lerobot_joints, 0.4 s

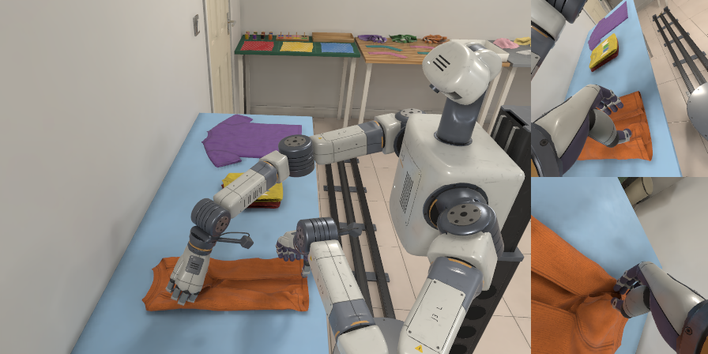R joints 81 -12 -90 43 77 -57 -37, 657 154 41, 34 -30 -89, 11 95 -28, 13, tips 15 34 124, 21 61 125, 4 63 125, -13 62 121, -28 63 109. L joints 62 57 -68 135 75 -62 5, 378 96 92, 0 0 -100, -34 94 0, 44, tips 15 -17 124, 21 -77 125, 4 -77 125, -13 -77 122, -28 -79 109. Torso joints 609. Base. Camera 426 797 816, 5 -83 -55, -100 -6 1
{"right_j1.pos": 81.2, "right_j2.pos": -11.7, "right_j3.pos": -89.6, "right_j4.pos": 42.9, "right_j5.pos": 76.9, "right_j6.pos": -57.5, "right_j7.pos": -36.9, "right_grip.pos": 14, "right_thumb_x.pos": 15.0, "right_thumb_y.pos": 33.8, "right_thumb_z.pos": 123.7, "right_index_x.pos": 21.1, "right_index_y.pos": 61.4, "right_index_z.pos": 124.9, "right_middle_x.pos": 4.0, "right_middle_y.pos": 63.0, "right_middle_z.pos": 125.0, "right_ring_x.pos": -12.5, "right_ring_y.pos": 62.4, "right_ring_z.pos": 121.5, "right_little_x.pos": -28.0, "right_little_y.pos": 62.9, "right_little_z.pos": 109.3, "left_j1.pos": 62.0, "left_j2.pos": 56.9, "left_j3.pos": -68.2, "left_j4.pos": 135.0, "left_j5.pos": 74.9, "left_j6.pos": -61.9, "left_j7.pos": 4.6, "left_grip.pos": 46, "left_thumb_x.pos": 15.0, "left_thumb_y.pos": -17.2, "left_thumb_z.pos": 124.2, "left_index_x.pos": 21.3, "left_index_y.pos": -76.6, "left_index_z.pos": 125.4, "left_middle_x.pos": 4.1, "left_middle_y.pos": -76.6, "left_middle_z.pos": 125.2, "left_ring_x.pos": -12.7, "left_ring_y.pos": -77.2, "left_ring_z.pos": 121.7, "left_little_x.pos": -27.6, "left_little_y.pos": -79.2, "left_little_z.pos": 109.4, "t1.pos": 608.9, "forward.pos": 0.0, "left.pos": 0.0, "turn_left.pos": 0.0}

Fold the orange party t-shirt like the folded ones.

{"right_j1.pos": 80.9, "right_j2.pos": -9.0, "right_j3.pos": -87.5, "right_j4.pos": 47.3, "right_j5.pos": 76.8, "right_j6.pos": -54.5, "right_j7.pos": -33.8, "right_grip.pos": 34, "right_thumb_x.pos": 14.8, "right_thumb_y.pos": 22.7, "right_thumb_z.pos": 124.0, "right_index_x.pos": 21.1, "right_index_y.pos": 69.8, "right_index_z.pos": 125.1, "right_middle_x.pos": 4.0, "right_middle_y.pos": 69.7, "right_middle_z.pos": 125.2, "right_ring_x.pos": -12.5, "right_ring_y.pos": 71.4, "right_ring_z.pos": 121.5, "right_little_x.pos": -27.4, "right_little_y.pos": 72.3, "right_little_z.pos": 109.3, "left_j1.pos": 62.0, "left_j2.pos": 56.9, "left_j3.pos": -68.2, "left_j4.pos": 135.0, "left_j5.pos": 74.9, "left_j6.pos": -61.9, "left_j7.pos": 4.6, "left_grip.pos": 46, "left_thumb_x.pos": 15.1, "left_thumb_y.pos": -17.1, "left_thumb_z.pos": 124.2, "left_index_x.pos": 21.2, "left_index_y.pos": -76.5, "left_index_z.pos": 125.4, "left_middle_x.pos": 4.1, "left_middle_y.pos": -76.4, "left_middle_z.pos": 125.2, "left_ring_x.pos": -12.6, "left_ring_y.pos": -76.7, "left_ring_z.pos": 121.7, "left_little_x.pos": -27.5, "left_little_y.pos": -79.4, "left_little_z.pos": 109.4, "t1.pos": 608.9, "forward.pos": 0.0, "left.pos": 0.0, "turn_left.pos": 0.0}
